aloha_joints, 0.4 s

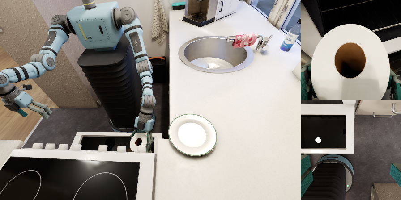R joints 70 0 45 0 -115 0, 552 -213 916, 0 0 -100, 0 -100 0, 120. L joints 35 15 54 35 -52 -35, 609 278 733, 65 -22 -73, -31 -95 0, 81. Torso joints 278. Camera 914 443 1419, -66 -15 -73, -9 99 -12
[0.603, 0.257, 0.946, 0.617, -0.904, -0.608, 0.67, 1.216, 0.000, 0.793, -0.001, -2.009, -0.001, 1.00, 0.278]

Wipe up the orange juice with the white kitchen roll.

[0.628, 0.257, 0.893, 0.625, -0.876, -0.628, 0.62, 1.222, -0.001, 0.779, -0.001, -2.002, 0.000, 1.00, 0.278]
